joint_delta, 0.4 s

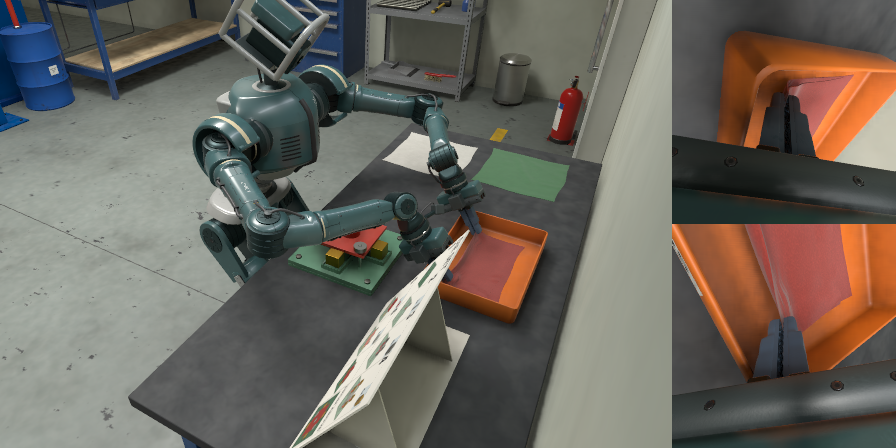R joints 83 35 -89 93 -124 64 -24, 608 -117 30, 57 13 -81, 82 -5 57, 2. L joints 81 31 -86 93 -127 70 -18, 603 97 29, 57 -8 -81, 82 11 56, 3. Torso joints 317. Base. Camera 868 -1001 819, -44 68 -58, 84 54 -1

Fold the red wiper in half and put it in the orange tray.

R500500500501499500501518 L500500500501499500501517 B500500500
